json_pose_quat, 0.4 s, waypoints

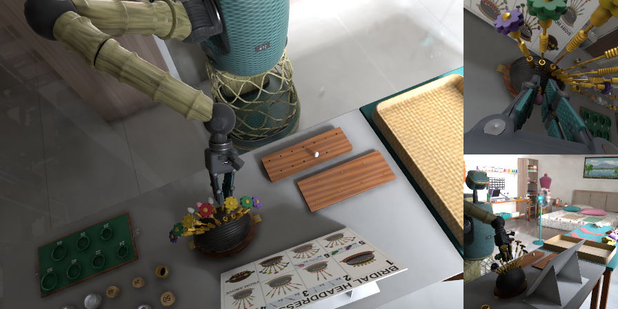R 736 -351 152, 60 -30 -74, -1 -93 38, 14. Base. Camera 1040 -317 1001, -44 4 -90, 35 93 -13
{"arm": {"position": [0.736, -0.351, 0.152], "rotation": [0.182, 0.930, 0.058, 0.313], "gripper": 0.014}, "base": [0.000, 0.000, 0.000]}

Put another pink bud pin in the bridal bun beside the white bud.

{"arm": {"position": [0.737, -0.352, 0.149], "gripper": 0.000}}
